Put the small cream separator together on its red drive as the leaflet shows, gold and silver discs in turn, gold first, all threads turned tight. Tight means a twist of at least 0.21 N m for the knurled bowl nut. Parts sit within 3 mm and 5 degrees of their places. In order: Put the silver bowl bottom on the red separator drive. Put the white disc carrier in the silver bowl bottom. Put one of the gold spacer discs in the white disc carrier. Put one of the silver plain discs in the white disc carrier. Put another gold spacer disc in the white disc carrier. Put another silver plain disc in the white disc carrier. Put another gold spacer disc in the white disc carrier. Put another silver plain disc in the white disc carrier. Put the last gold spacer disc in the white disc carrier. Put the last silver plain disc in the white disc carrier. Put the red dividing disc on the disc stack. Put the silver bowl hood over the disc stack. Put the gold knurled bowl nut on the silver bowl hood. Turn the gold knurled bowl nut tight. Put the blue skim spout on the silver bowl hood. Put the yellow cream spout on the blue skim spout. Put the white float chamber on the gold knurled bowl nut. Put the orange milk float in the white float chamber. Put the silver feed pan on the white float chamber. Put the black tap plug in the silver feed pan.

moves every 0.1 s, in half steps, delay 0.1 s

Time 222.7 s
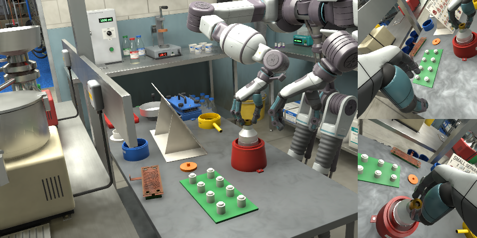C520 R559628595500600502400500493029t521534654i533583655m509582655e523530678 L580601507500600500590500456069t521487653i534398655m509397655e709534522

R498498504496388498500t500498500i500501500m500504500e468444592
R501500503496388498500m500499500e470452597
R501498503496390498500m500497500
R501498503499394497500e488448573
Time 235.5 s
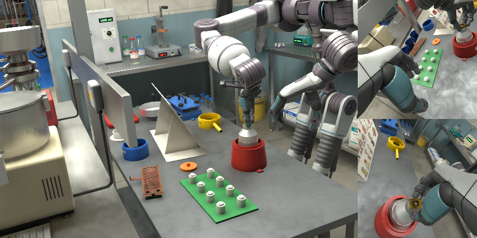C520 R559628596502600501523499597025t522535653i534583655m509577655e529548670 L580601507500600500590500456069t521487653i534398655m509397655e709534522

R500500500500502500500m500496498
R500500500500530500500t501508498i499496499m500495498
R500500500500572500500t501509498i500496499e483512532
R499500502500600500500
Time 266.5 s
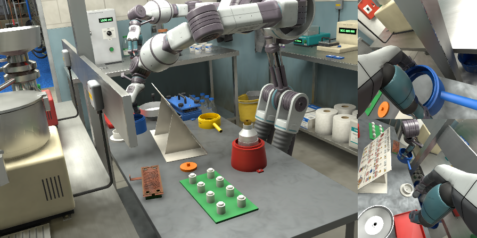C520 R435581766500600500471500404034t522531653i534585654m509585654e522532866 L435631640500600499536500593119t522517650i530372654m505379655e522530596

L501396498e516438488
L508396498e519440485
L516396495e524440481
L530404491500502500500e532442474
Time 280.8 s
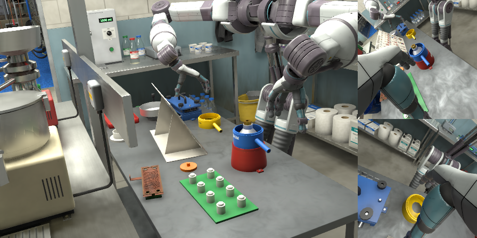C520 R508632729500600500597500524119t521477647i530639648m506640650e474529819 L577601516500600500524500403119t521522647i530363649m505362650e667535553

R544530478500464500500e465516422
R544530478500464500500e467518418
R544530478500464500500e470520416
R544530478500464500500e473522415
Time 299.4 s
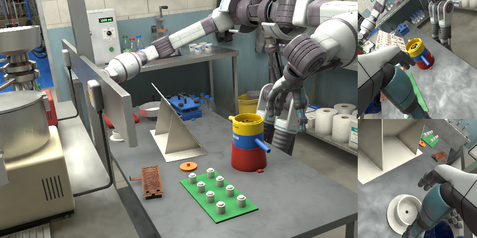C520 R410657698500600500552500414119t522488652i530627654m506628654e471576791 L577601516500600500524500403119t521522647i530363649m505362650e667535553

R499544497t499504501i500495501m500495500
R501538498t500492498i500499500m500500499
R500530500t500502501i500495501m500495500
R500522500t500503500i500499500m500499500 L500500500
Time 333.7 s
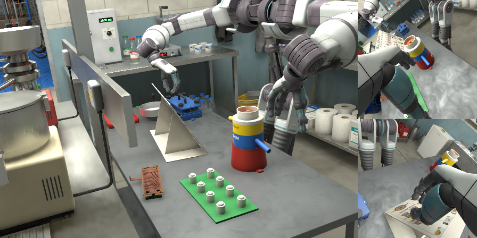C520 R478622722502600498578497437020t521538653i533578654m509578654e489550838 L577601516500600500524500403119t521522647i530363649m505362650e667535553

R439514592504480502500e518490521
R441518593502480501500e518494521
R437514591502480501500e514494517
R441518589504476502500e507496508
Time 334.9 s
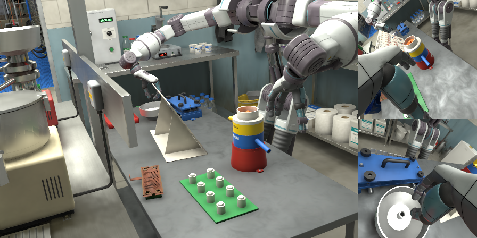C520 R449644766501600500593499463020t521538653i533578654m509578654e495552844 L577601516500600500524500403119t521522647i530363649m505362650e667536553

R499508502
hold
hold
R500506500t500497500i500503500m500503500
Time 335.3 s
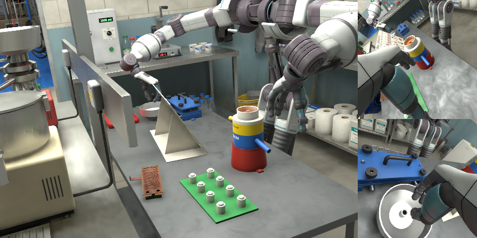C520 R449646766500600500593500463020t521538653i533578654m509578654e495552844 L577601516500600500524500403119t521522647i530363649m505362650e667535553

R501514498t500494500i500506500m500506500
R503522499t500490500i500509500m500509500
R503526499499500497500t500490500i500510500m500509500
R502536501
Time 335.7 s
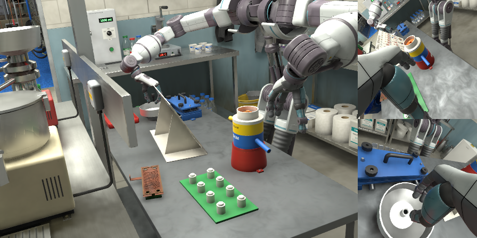C520 R449649766501600500593499463035t521531653i533585654m509586654e494553843 L577601516500600500524500403119t521522647i530363649m505362650e667535553

R502548501
R500554500
R500556500
R500550500
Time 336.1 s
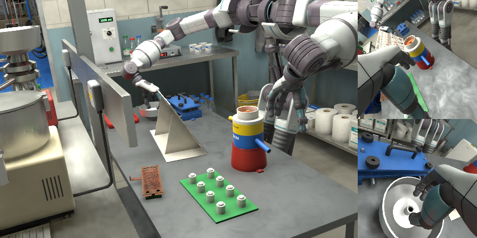C520 R449659766502600500593498463044t521526653i533590654m509590654e493557841 L577601516500600500524500403119t521522647i530363649m505362650e667535553

R500542500e494510490
R500534500
R501526498
R500514500
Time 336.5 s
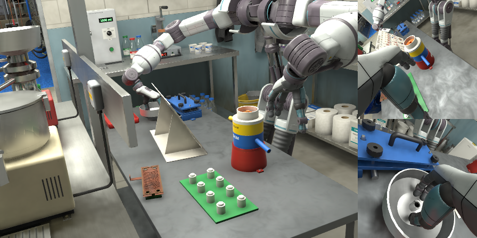C520 R449667766502600500593498463044t521526653i533590654m509590654e492560838 L577601516500600500524500403119t521522647i530363649m505362650e667535553

hold
hold
R502500501
Rt500501500i500499500m500498500
R500500500t500505500i500495500m500495500
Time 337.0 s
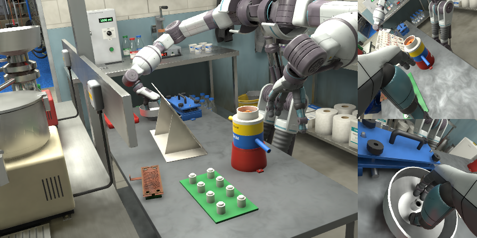C520 R449669766501600500593498463044t521526653i533590654m509590654e492561838 L577601516500600500524500403119t521522647i530363649m505362650e667535553

Rm500495500
Ri500495500m500495500
Rt500503500i500495500m500495500
Ri500495500m500495500
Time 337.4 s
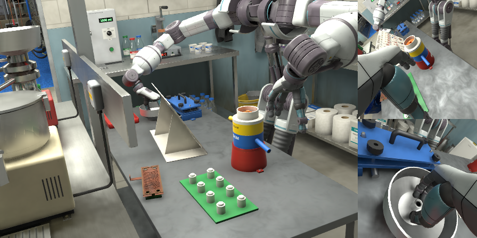C520 R449669766501600500593498463034t521530653i533585654m509584654e492561838 L577601516500600500524500403119t521522647i530363649m505362650e667535553

Rt500503500i500495500m500495500
Rt500503500i500495500m500495500
Rt500503500i500495500m500495500
Rt500503500i500495500m500495500
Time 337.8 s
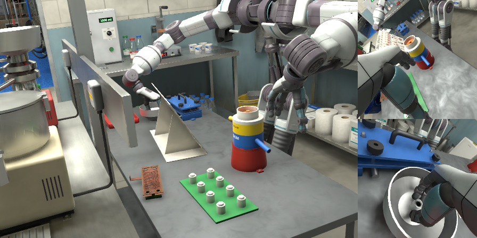C520 R449669766501600500593498463025t521533653i533579655m509578655e492561838 L577601516500600500524500403119t521522647i530363649m505362650e667535553

Rt500503500i500495500m500495500
Rt500504500i500495500m500495500
Rt500499500i500499500m500495500
Rt500507498i499496498m500497498
Rt501516496i499492497m499494496
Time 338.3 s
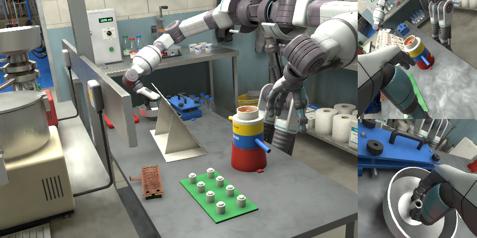C520 R450668766502600500593498463017t522535653i534574655m509571655e492561838 L577601516500600500524500403119t521522647i530363649m505362650e667535553

Rt501518495m499494496
Rt502515496
R500496500t502515496i498492498m500494498
R500474500i498491497
R500448500t501515496
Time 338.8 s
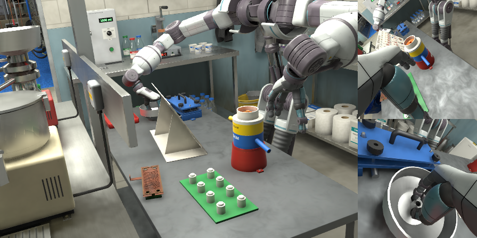C520 R449668766502600500593498463014t522538653i534574655m509570654e492561838 L577601516500600500524500403119t521522647i530363649m505362650e667535553

R500418500t501517495i498489496m500493497
R503402499t502519494i498488496m499492496e512460525
R502392501t502521493m499491495e512456525
R501394498m499491496e510462519
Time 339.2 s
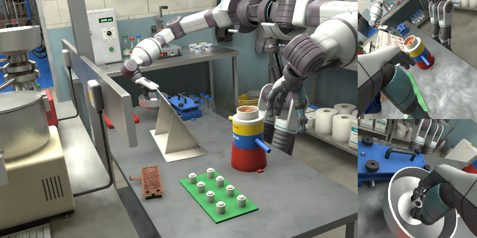C520 R449651766501600499593499463013t521539653i534573655m509569653e494555842 L577601516500600500524500403119t521522647i530363649m505362650e667535553

R500396500t502522493i497486495e513468518
R498396499i497485495e511470517
R500396500e510470515
R501396498e509472514
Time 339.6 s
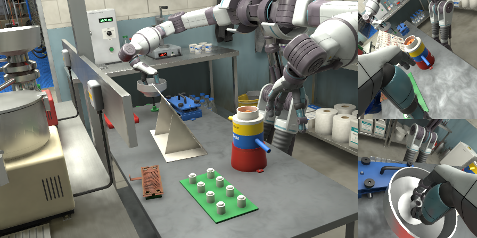C520 R449629766501600499593499463011t521540652i535574655m508568653e497548846 L577601516500600500524500403119t521522647i530363649m505362650e667535553

R502392496e508472511
R507400490e503478506
R519408469e498480499
R533426447
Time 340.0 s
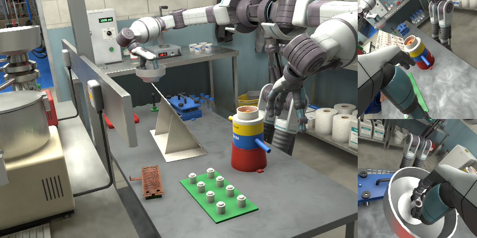C520 R450607765501600499593499463011t521540652i535574655m508568653e498542849 L577601516500600500524500403119t521522647i530363649m505362650e667536553

R548454424
R557480411500500500500
R560496405t504521493i496484494m500493497
R560498405e468506467
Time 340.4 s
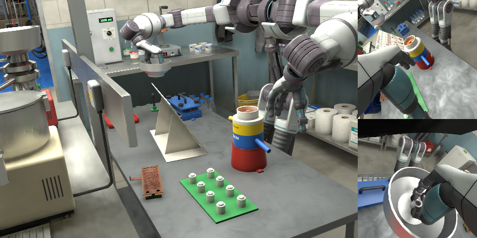C520 R461600748501600500593499464011t521540652i535574655m508568653e495541846 L577601516500600500524500403119t521522647i530363649m505362650e667535553

R560500405e464504462
R562498406e462508457
R563500404e460512451
R561498403e460510444
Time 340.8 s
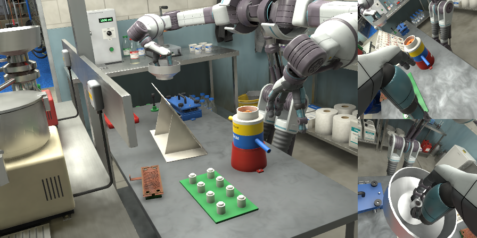C520 R474600729501600500593499464011t522540652i534574655m508568653e488543838 L577601516500600500524500403119t521522647i530363649m505362650e667536553

R561500403e458512439
R560500405m500494498e458512434
R560502405e457514429
R561500403e458512423
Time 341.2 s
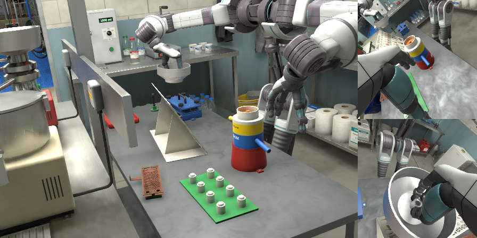C520 R486600709501600500593499464011t522540652i534574655m509568654e479545825 L577601516500600500524500403119t521522647i530363649m505362650e667535553

R561498403e459512416
R561498403e461512413
R561500403e464512408
R561502403e466510402
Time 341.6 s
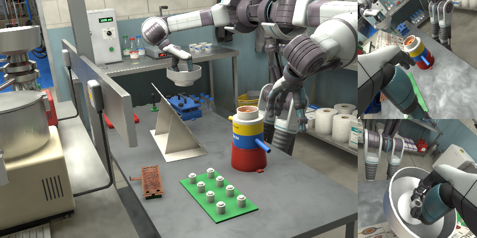C520 R499600689501600500593499464011t522540652i534574655m509568654e470548807 L577601516500600500524500403119t521522647i530363649m505362650e667535553

R561500403e470508400
R561500403e475510395
R561498403e480508394
R561500403e485506392
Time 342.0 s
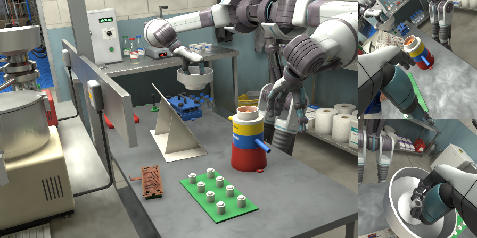C520 R512601669501600500593499464011t522540652i534574655m509568654e463550786 L577601516500600500524500403119t521522647i530363649m505362650e667536553

R561502403e489504390
R561500403e495504388
R561500403e499504388
R559498403e506502387
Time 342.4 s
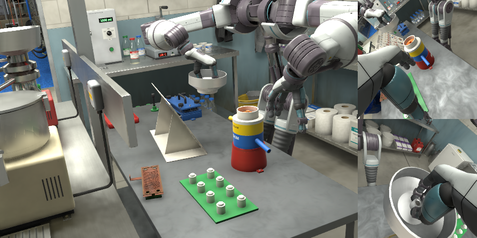C520 R525601649501600501593499464011t522540652i534574655m509568654e461551762 L577601516500600500524500403119t521522647i530363649m505362650e667535553

R561500403e512502389
R561500403e517500389
R561500403i497483493m500495497e523500390
R561500403e528500393
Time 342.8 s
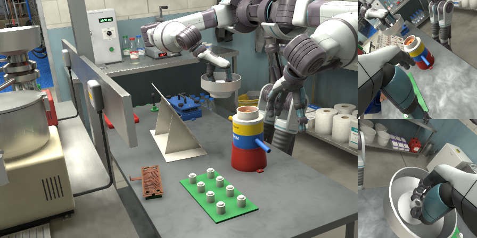C520 R538601629501600501593499464011t522540652i534574655m509568654e463551738 L577601516500600500524500403119t521522647i530363649m505362650e667535553

R562498402497502501500e533498393
R561500403e538500396
R558500406e542500400
R555498411e544496410
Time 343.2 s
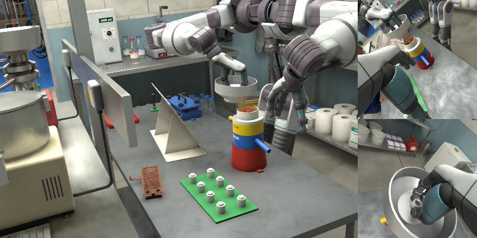C520 R551602609501600501593499463011t522540652i535573655m509568654e470551715 L577601516500600500524500403119t521522647i530363649m505362650e667536553

R544500431e536500429
R531500451e526500452
R512500474e513500475
R502498492e504498493
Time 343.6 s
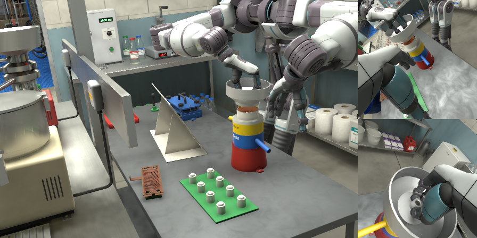C520 R559602596501600501593499463011t521540652i535573655m509569654e477551700 L577601516500600500524500403119t521522647i530363649m505362650e667536553

hold
hold
R496510498497500494500i495482493m500495498
R492524498495500488500
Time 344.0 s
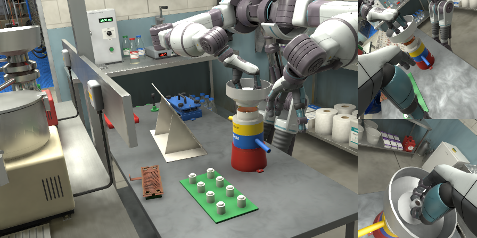C520 R559602596501600499593499463011t521540652i535573655m509568654e478550699 L577601516500600500524500403119t521522647i530363649m505362650e667536553

R491530500496500491500
R496524500496500495500
R500520500499500497500
R502520501
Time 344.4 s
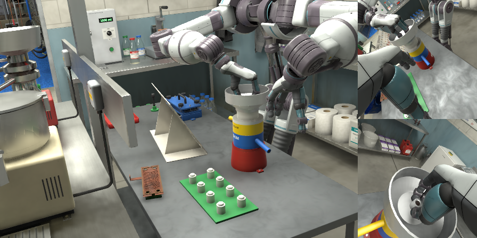C520 R558608595507600496593492463012t522539652i533574655m509568654e478558702 L576601516500600500524500403119t521522647i530363649m505362650e667536553

hold
R500502500
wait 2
R500502500t502511497i498491497m500498499
Rt501500500i500499500m500499500
R500500500t500499500i500501500m500501500
hold
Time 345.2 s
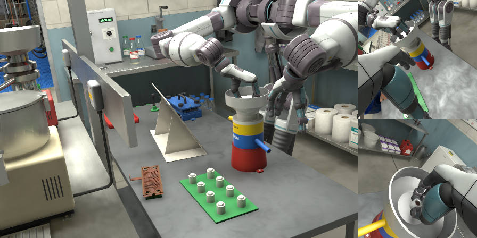C520 R558610595507600497593492463014t522538653i534575655m509569654e478560702 L577601516500600500524500403119t521522647i530363649m505362650e667535553

Rt499500500i500500499m500502500
R500496500t499499500i500501500m500502500
R500476500t499495500i499505500m500506500e496480498
R500452500t500490500i499509499m500515500e495466497
R500424500t500489500i500511499m500520500e493454496
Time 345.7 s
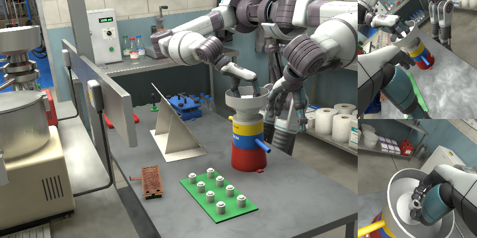C520 R558607595507600497593492463021t521535653i533579655m509574654e478559702 L577601516500600500524500403119t521522647i530363649m505362650e667536553

R501408503t500490500i500510499e491444495
R498398508t500495500i500506500m500507500e488426501
R490402519t500499500e483430514
R476422544500504500500e473450542
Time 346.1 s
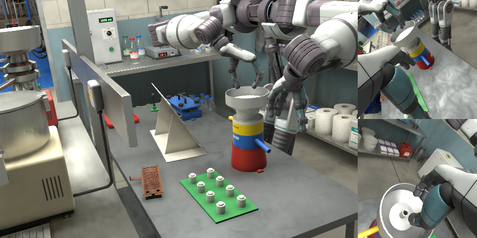C520 R558587596507600497593492463046t521524653i533590654m509591654e476547702 L577601516500600500524500403119t521522647i530363649m505362650e667535553

R462450570500510500500t500502500e461472572
R450480589500514500500e454488598
R447508599503516499500e456500610
R447524599503516499500e462510616
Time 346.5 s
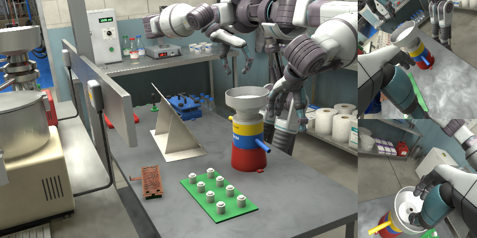C520 R549579611506600496590492456045t521526653i533590654m509591654e468539716 L577601516500600500524500403119t521522647i530363649m505362650e667535553

R448524597502514501500e469508617
R450526598503512499500e476510621
R450526598503514499500
R448524597502514501500
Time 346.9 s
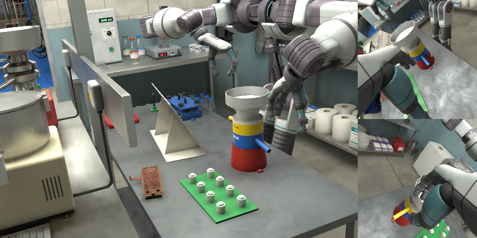C520 R539584632506600496584493447045t521526653i533590654m509591654e461541741 L577601516500600500524500403119t521522647i530363649m505362650e667535553

R447526599502514501500e494510624
R448526597503514499500e502506626
R448524597504514500500e509506626
R448524597504512502500e518506626
